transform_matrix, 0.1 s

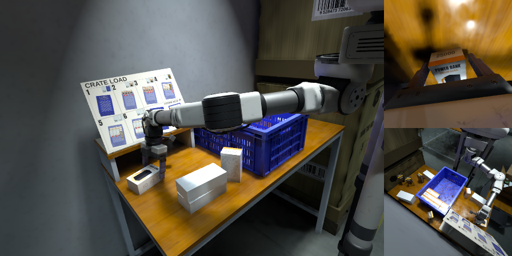R 781 295 852, 0 21 -98, -100 0 0, 94. Base. Camera 173 710 1327, 62 -68 -39, -76 -64 -9
matrix: -0.003 -1.000 -0.003 0.781 -0.978 0.002 0.207 0.295 -0.207 0.004 -0.978 0.852; gripper: 0.094
base: 0.000 0.000 0.000

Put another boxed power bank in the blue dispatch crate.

matrix: -0.003 -1.000 -0.002 0.782 -0.978 0.003 0.208 0.297 -0.208 0.002 -0.978 0.845
